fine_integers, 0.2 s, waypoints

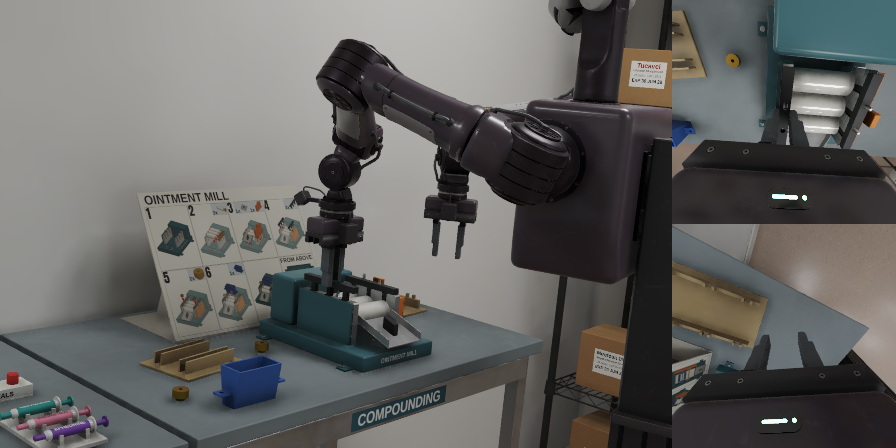R 460 -359 151, 0 0 -100, -95 -32 0, 40. L 507 36 140, 0 0 -100, -20 -98 0, 13. Base. Camera -428 1528 549, 52 -84 -17, -84 -54 8
45965,-35866,15149,-25504,18288,-8,3970,50727,3625,14031,-31248,3141,-1,1295,0,0,0

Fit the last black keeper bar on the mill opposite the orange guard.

45949,-35880,15153,-25503,18288,-9,3970,50731,3581,13464,-31247,3143,-16,796,10,1,1
